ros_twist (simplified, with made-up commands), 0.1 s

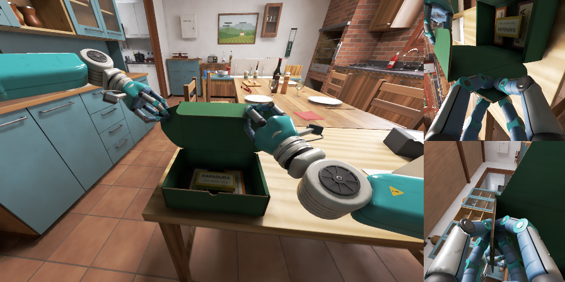R 505 -58 989, 89 41 22, -11 64 -76, 1, tips 0 -8 122, 8 0 121, 0 7 123, -9 0 121. L 541 179 951, -8 -81 -58, -76 43 -49, 1, tips 0 9 120, 10 0 122, 0 -5 122, -6 0 123. Base. Head 5 32. Camera 165 8 1109, 85 8 -53, 9 -100 0

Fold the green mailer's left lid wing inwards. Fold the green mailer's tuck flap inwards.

right_twist: {linear: {x: 0.017, y: 0.000, z: -0.025}, angular: {x: 0.01, y: -0.55, z: 0.00}}
right_gripper: {position: 0.000}
right_thumb: {thumb_x: 0.000, thumb_y: 0.000, thumb_z: 0.000}
right_index: {index_x: 0.009, index_y: 0.000, index_z: 0.008}
right_middle: {middle_x: 0.000, middle_y: 0.000, middle_z: 0.000}
right_ring: {ring_x: -0.008, ring_y: 0.000, ring_z: 0.010}
left_twist: {linear: {x: 0.008, y: 0.002, z: 0.003}, angular: {x: 0.00, y: 0.00, z: 0.00}}
left_gripper: {position: 0.000}
left_thumb: {thumb_x: 0.000, thumb_y: 0.000, thumb_z: 0.000}
left_index: {index_x: 0.000, index_y: 0.000, index_z: 0.000}
left_middle: {middle_x: 0.000, middle_y: 0.000, middle_z: 0.000}
left_ring: {ring_x: 0.000, ring_y: 0.000, ring_z: 0.000}
cmd_vel: {linear: {x: 0.000, y: 0.000}, angular: {z: 0.00}}
head: {pan: 0.00, tilt: 0.00}
